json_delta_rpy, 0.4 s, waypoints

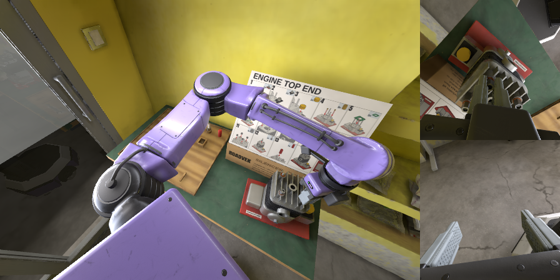R -101 -287 486, -82 0 -57, 0 100 0, 94. L 421 -17 1033, 0 0 -100, -83 55 0, 12. Base. Head 48 50. Camera 102 56 1489, 43 48 -77, 74 -68 0

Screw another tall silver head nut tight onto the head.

{"right": {"position": {"x": -0.2, "y": 0.2, "z": 0.1}, "rotation": {"roll": -0.1, "pitch": 0.0, "yaw": 0.0}}, "left": {"position": {"x": 1.3, "y": 1.4, "z": -0.1}, "rotation": {"roll": 0.0, "pitch": 0.1, "yaw": -62.1}, "grip": 0.00}, "base": {"forward": 0.0, "left": -0.1, "turn_left": 0.0}}
